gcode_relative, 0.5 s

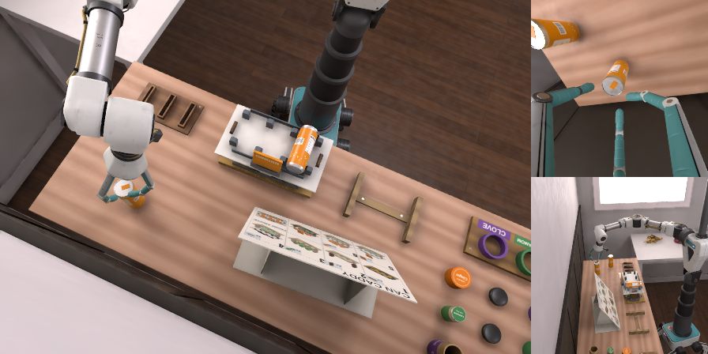R 668 -505 160, 18 -29 -94, 85 53 0, 53, tips 0 -59 200, 17 10 200, -17 10 199. Base. Camera 870 -183 991, -35 1 -94, -18 98 7

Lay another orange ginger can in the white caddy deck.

G91 G1 X0.4 Y-0.6 Z-71.0 A-0.2 B-0.2 C-0.3 S52.9
